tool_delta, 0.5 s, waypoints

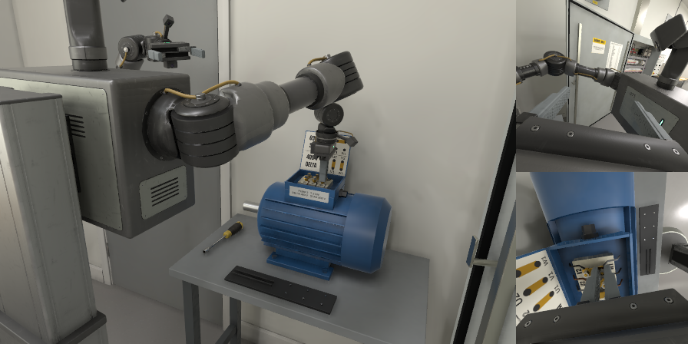R 220 398 1086, 0 100 0, -38 0 -93, 9. L -207 28 1011, 53 7 -85, -85 6 -52, 110. Base. Camera 701, 1 33 94, 100 -2 0

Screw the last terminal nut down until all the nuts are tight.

R499500499500500630497 L500500500 B500500500
